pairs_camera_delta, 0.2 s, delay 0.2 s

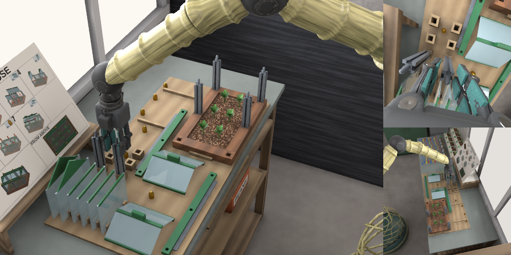R -213 48 1545, 1 76 65, 90 27 -33, 36. Camera 1188, -1 -76 -65

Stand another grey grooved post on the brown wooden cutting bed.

position x=+1 y=+10 z=+8 rotation rx=+0.0 ry=-0.1 rz=+0.1
